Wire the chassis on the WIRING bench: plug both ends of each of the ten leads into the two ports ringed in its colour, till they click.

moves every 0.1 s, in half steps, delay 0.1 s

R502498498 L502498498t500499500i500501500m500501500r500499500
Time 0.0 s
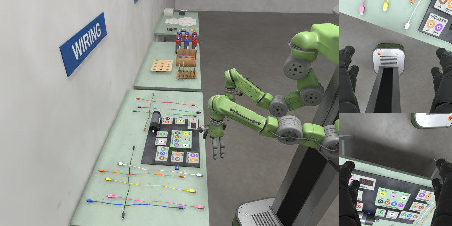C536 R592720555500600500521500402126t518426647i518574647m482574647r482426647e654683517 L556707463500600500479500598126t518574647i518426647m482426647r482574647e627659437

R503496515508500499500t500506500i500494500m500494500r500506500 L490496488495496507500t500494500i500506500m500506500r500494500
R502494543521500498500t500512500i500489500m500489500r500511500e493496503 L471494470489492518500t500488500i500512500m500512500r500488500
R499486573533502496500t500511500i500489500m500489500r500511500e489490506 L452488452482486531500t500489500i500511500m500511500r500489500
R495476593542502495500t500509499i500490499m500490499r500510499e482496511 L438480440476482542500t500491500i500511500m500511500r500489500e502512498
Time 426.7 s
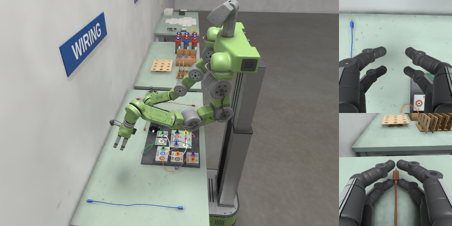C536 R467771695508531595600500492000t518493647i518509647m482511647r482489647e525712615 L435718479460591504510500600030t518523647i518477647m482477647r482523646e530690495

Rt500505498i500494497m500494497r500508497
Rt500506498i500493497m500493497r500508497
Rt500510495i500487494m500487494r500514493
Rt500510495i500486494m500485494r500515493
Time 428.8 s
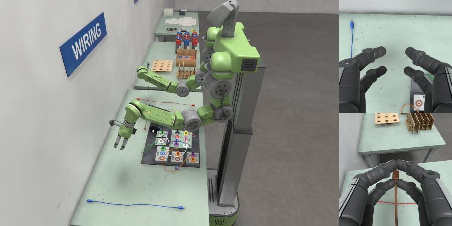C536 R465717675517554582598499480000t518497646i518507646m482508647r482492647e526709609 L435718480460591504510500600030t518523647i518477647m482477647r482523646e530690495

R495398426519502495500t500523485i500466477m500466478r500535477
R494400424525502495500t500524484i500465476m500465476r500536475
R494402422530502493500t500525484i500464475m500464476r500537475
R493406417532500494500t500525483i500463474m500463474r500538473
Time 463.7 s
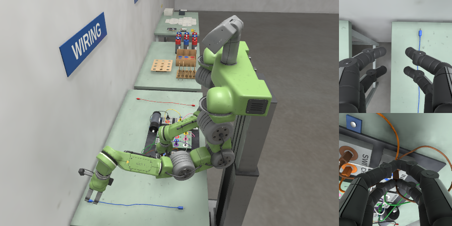C536 R492760498490595529405499470000t518499646i518507648m482508646r482493646e559698527 L420718402460591504510500600030t518523647i518477647m482477647r482523646e514690417

R502506500
R502510502
R504510503
R504510503
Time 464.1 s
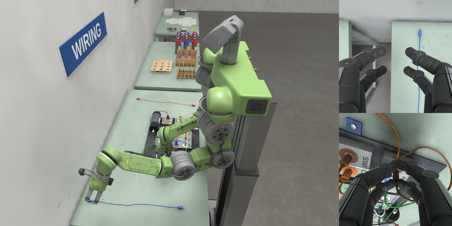C536 R492761498490595529405499470000t518499646i518507648m482508646r482493646e559699527 L420718402460591504510500600030t518523647i518477647m482477647r482523646e514690417

hold
hold
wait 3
R504510503
R504516503
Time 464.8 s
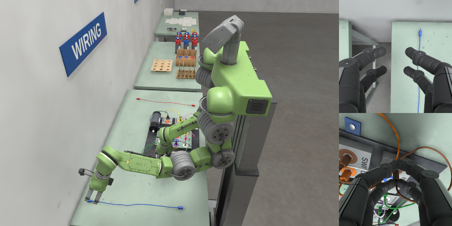C536 R492761498490595529405499470000t518499646i518507648m482508646r482493646e559699527 L420718402460591504510500600030t518523647i518477647m482477647r482523646e514690417

R504518503
R505522505
R505526505
R505524505
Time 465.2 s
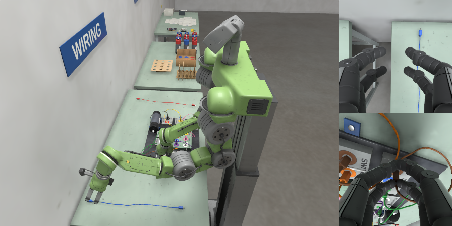C536 R492763498489595530405499470000t518499646i518507648m482508646r482493646e559699527 L421718402459591504510500600030t518523647i518477647m482477647r482523646e514690417

hold
hold
R505514505
R504506503
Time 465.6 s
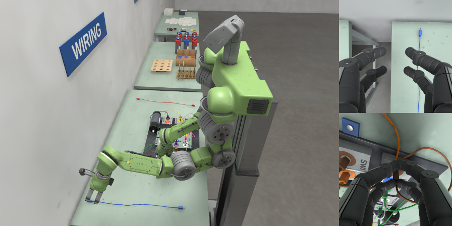C536 R492763498489595530405498470000t518499646i518507648m482509646r482493646e559700527 L421718402459591504510500600030t518523647i518477647m482477647r482523646e514690417

R502504502
hold
R504504503
hold
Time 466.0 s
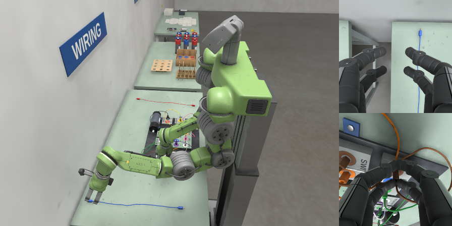C536 R492763498490595529405499470000t518499646i518507648m482508646r482493646e559699527 L420718402460591504510500600030t518523647i518477647m482477647r482523646e514690417

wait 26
R504502503t500537469i500447448m500450453r500550453
R502498500500500500500t500526481i500458466m500460470r500539470
Rt500504495i500484490m500485492r500514492
R502496500t500488500i500505498m500504500r500494500
R502494500t500489500i500508499m500507500r500492500
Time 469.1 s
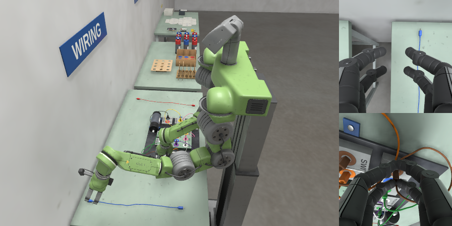C536 R492763498490595529405499470000t518497646i518507647m482508646r482493646e559699527 L420718402460591504510500600030t518523647i518477647m482477647r482523646e514690417

R502490500t500492501i500508501m500507500r500491501
R504480501t500496501m500505500r500495501
R502470500m500501501r500499501
R502456502m500499500
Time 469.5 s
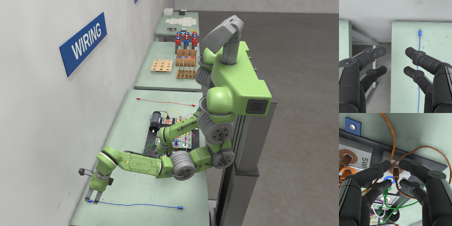C536 R492761498490595529405499470011t518486646i518514647m482515646r482485646e559699527 L420718402460591504510500600030t518523647i518477647m482477647r482523646e514690417

R502446502m500499500r500501500
R500452500492502497500
R500464502483504491500t500497500i500503500m500502500r500498500
R499468504470508488500t500496500i500504500m500503500r500497500
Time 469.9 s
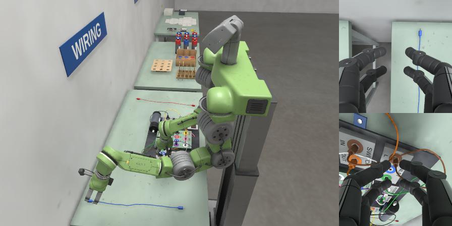C536 R492751498491596527404499471012t518486647i518514647m482515647r482485647e559695527 L420718402460591504510500600030t518523647i518477647m482477647r482523646e514690417

R499466506459512488500t500497500
R497468506459520490500
R495476505465528493500
R497486504480526496500
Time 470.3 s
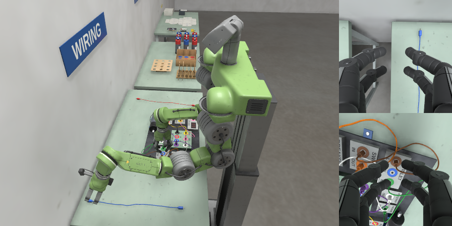C536 R491745498499600505403500477019t518482647i518517647m482517647r482483647e562691527 L420718402460591504510500600030t518523647i518477647m482477647r482523646e514690417

R500496502494520499500
hold
R502502500500504500500
hold
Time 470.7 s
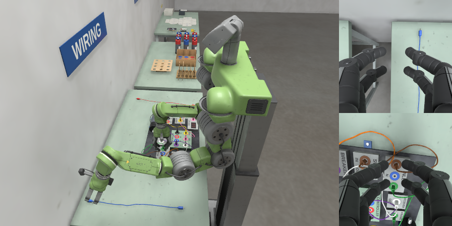C536 R491742498501600492400500494020t518482647i518518647m482518647r482482647e563691526 L420718402460591504510500600030t518523647i518477647m482477647r482523646e514690417

R502500500
R502498500
R502488500e498496500 L502488500e500490500
R502472500e498480500 L502472500e498474500
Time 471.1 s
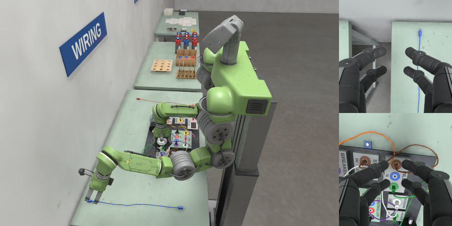C536 R491743498501600492400500495020t518482647i518518647m482518647r482482647e563691526 L420718402460591504510500600030t518523647i518477647m482477647r482523646e514690417

R502458500e498464500 L502458500e498462500
R502454500e498458500 L502454500e498458500
R502460500e498460500 L504458501e500460500
R502474500e500468500 L504472503e502468500
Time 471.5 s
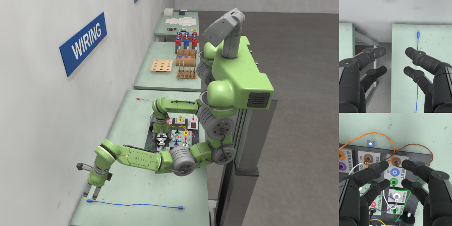C536 R491734498501600492400500495020t518482647i518518647m482518647r482482647e563685526 L420709402459591504510500600030t518523647i518477647m482477647r482523646e514683417

L502488502
hold
hold
hold
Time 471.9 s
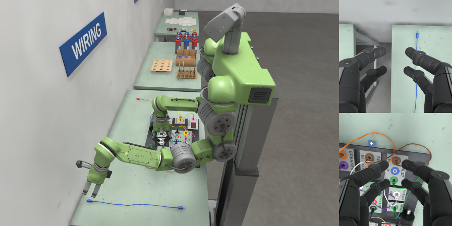C536 R491732498501600492400500495020t518482647i518518647m482518647r482482647e563681526 L420707402460591504510500600030t518523647i518477647m482477647r482523646e514679417

hold
B500498500
B501492500
B503481500
